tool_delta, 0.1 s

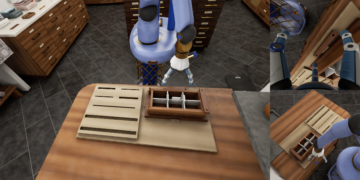R 181 540 508, 0 100 -1, -8 -1 -100, 142, tips 0 -82 146, 71 41 147, -71 41 147. Base. Camera 610, -7 77 63, 100 8 0

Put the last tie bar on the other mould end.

R498499517500500501499t500500500i500500500m500500500 B500500500
